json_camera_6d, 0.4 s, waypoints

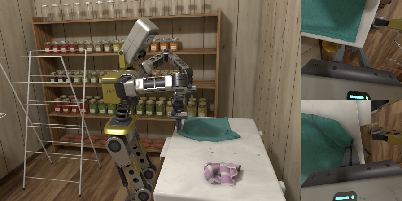R 179 179 1645, 5 95 30, -97 -2 23, 4. L 261 11 1818, 5 96 29, -97 -2 23, 40. Base. Camera 1535, -4 -95 -30
{"right": {"position": [0.179, 0.179, 1.645], "rotation": [-0.225, 0.300, -0.927, -0.973, -0.021, 0.229], "gripper": 0.004}, "left": {"position": [0.261, 0.011, 1.818], "rotation": [-0.222, 0.295, -0.929, -0.974, -0.023, 0.226], "gripper": 0.040}, "base": [0.000, 0.000, 0.000]}

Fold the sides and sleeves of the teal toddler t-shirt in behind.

{"right": {"position": [0.180, 0.171, 1.642], "rotation": [-0.218, 0.295, -0.930, -0.975, -0.028, 0.220], "gripper": 0.005}, "left": {"position": [0.262, 0.011, 1.817], "rotation": [-0.222, 0.295, -0.929, -0.974, -0.023, 0.226], "gripper": 0.040}, "base": [0.000, 0.000, 0.000]}
